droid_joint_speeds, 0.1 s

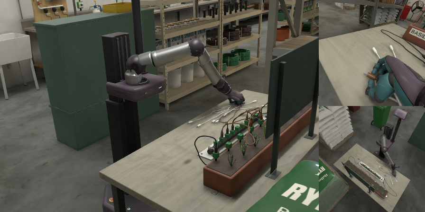R joints -35 75 33 80 42 -23 -33, 400 566 -3, -18 38 -91, 90 45 1, 6, tips 18 31 106, 18 62 108, 6 43 74, -10 40 66, -21 39 60. Torso joints 737. Base. Camera 1399 -1286 845, -62 68 -38, 75 66 -6

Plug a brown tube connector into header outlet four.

[-0.10, -0.05, -0.02, 0.04, 0.26, -0.27, 0.11, 0.94, 0.000, 0.000, 0.000, 0.000, 0.000, 0.000, -0.010, 0.010, 0.003, 0.000, 0.000, 0.000, 0.000, 0.000, 0.000, 0.000, 0.000, 0.000, 0.00]
